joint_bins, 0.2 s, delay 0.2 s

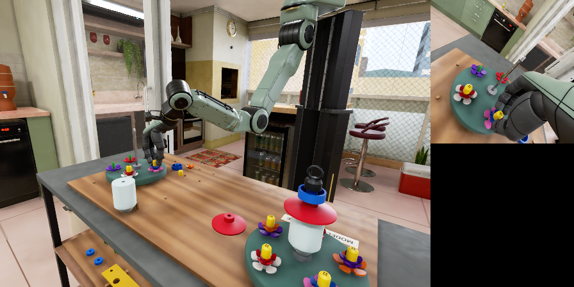R joints -19 29 84 -38 -105 71, 680 77 84, 0 0 -100, 42 -91 0, 20, tips 19 36 149, 31 76 150, 8 76 150, -14 49 77. Torso joints 715. Base. Camera 725 826 345, -33 -91 -26, -94 33 3

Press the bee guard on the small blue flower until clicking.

126 128 135 126 121 125 44 128 128 128 128 128 128 128 128 128 128 128 128 128 128 128 128
